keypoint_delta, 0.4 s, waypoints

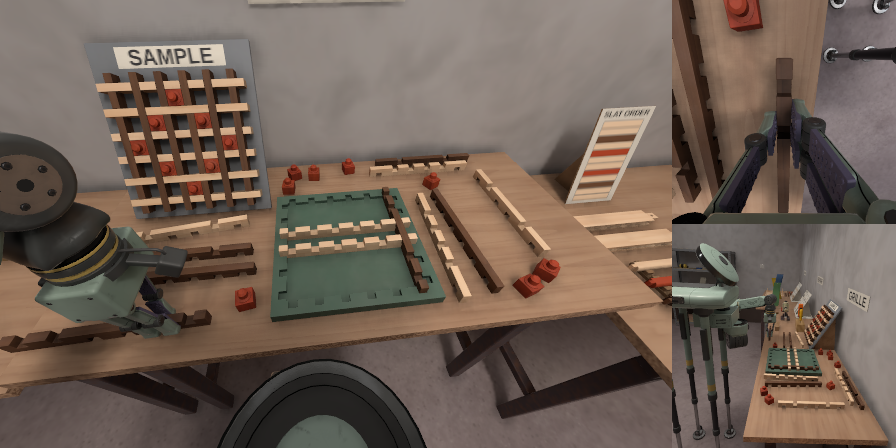R -248 355 148, 0 100 0, 15 0 -99, 13. Base. Head -7 47. Camera 416, 0 73 68, 100 0 0

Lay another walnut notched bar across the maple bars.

R545470571490501489510501510 B500500500 E499500
